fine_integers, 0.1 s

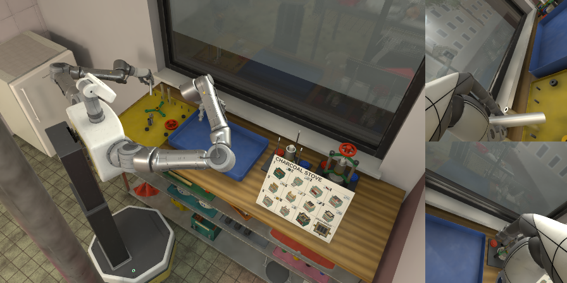R 533 -177 1255, 0 0 -100, 100 0 0, 104, tips 9 -10 133, 25 112 135, 6 113 135, -11 113 131. L 541 515 995, 37 8 -92, -81 51 -29, 2, tips 16 -37 133, 22 -62 136, 7 -48 68, -11 -47 60. Base. Camera -164 -1200 2407, 38 55 -74, 82 -58 -1
53305,-17660,125473,-22208,-22212,44,10370,876,-999,13307,2487,11225,13492,649,11268,13534,-1135,11308,13134,54094,51516,99478,-13864,23932,-1746,221,1641,-3702,13323,2213,-6244,13578,675,-4843,6780,-1061,-4660,6043,0,0,0

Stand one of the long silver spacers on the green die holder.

53319,-17662,125471,-22213,-22215,39,10370,877,-993,13308,2491,11221,13493,655,11266,13535,-1140,11305,13136,53784,51150,101810,-12147,23629,-933,0,2441,-5902,12523,2118,-3979,12572,672,-4820,6751,-1059,-4666,6042,0,3,6
